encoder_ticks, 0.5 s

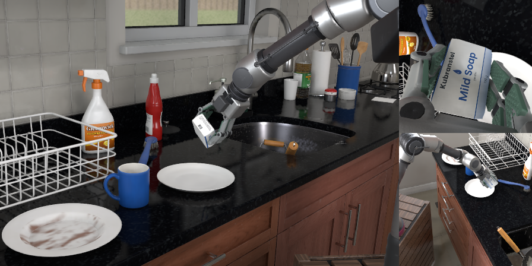R joints -50 24 103 -10 16 -72, 764 399 134, 43 44 -79, -61 -50 -61, 66. Camera -555 592 498, 95 -12 -27, -12 -99 3
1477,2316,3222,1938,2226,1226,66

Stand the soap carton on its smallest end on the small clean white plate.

1472,2306,3207,2221,2246,1211,63
